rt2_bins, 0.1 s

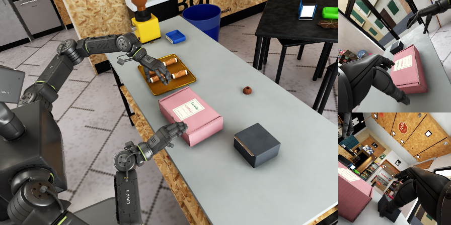R 525 -105 135, 82 14 -56, 55 9 83, 81, tips 13 -10 103, 18 87 105, 3 89 106, -11 89 102, -24 87 86. L 556 179 167, 12 -17 -98, -55 81 -21, 81, tips 12 10 103, 18 -88 104, 3 -89 105, -10 -89 102, -24 -87 86. Base. Camera 379 -653 812, 17 69 -70, 92 -36 -13

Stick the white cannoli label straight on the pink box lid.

0 129 123 131 128 129 128 1 128 128 128 128 129 128 128 128 128 128 128 128 128 128 128 124 139 133 128 128 128 0 128 128 128 128 128 128 128 128 128 128 128 128 128 128 128 128 128 128
